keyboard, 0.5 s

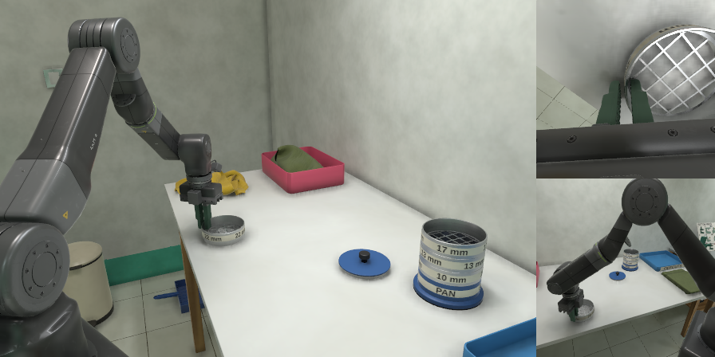R -204 486 1025, 0 100 -1, 94 0 -35, 11. Base. Camera 520, -2 33 94, 100 5 0

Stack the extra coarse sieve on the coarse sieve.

> d10 r38 s6 x11
